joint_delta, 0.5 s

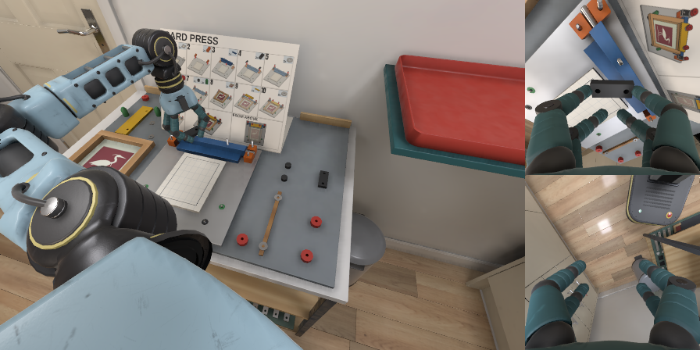R joints 139 90 -129 133 97 -98 -54, 336 -324 153, 0 0 -100, -13 99 1, 70, tips 19 -43 131, 19 43 131, -19 43 131, -19 -43 131. L joints 108 112 -101 101 -87 95 -17, 307 555 111, 6 -13 -99, 99 -11 8, 51, tips 18 33 131, 19 -34 131, -19 -14 128, -19 14 128. Torso joints 636. Base. Head 47 50. Camera 104 57 532, 44 47 -77, 73 -68 0

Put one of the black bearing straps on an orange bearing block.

R500500500500499500500499t500500500i500500500m500500500r500500500 L506427487219548502660485t500489498i500517497m500500499r500500499 B500500500
